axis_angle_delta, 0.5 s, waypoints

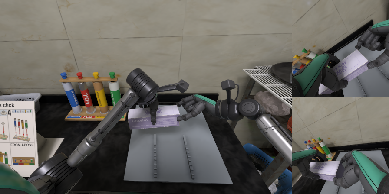R 536 114 1009, -36 77 -54, 91 42 0, 31, tips 15 15 124, 16 77 125, 7 44 69, -10 40 61, -21 39 55. L 494 199 999, 3 -6 -100, -91 -42 0, 47, tips 16 -15 124, 21 -78 126, 4 -78 125, -12 -78 122, -28 -77 109. Base. Head 25 30. Camera 118 39 1361, 74 37 -56, 43 -90 -3

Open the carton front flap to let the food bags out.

right position: 0.5 -0.9 0.2; rotation: -0.09 -0.45 -0.89 0.1; gripper: 1.6; thumb: 0.1 1.6 -0.2; index: 0.1 -1.4 -0.2; middle: 0.0 0.0 -0.5; ring: 0.0 0.1 -0.4; little: 0.0 0.1 -0.4
left position: 0.0 0.0 0.0; rotation: 0.15 0.04 -0.99 0.2; gripper: 3.3; thumb: -0.1 -2.4 -0.5; index: 0.0 1.4 -0.2; middle: 0.0 0.6 -0.1; ring: -0.1 0.3 -0.1; little: 0.1 0.1 0.0
base: 0.0 0.0 0.0
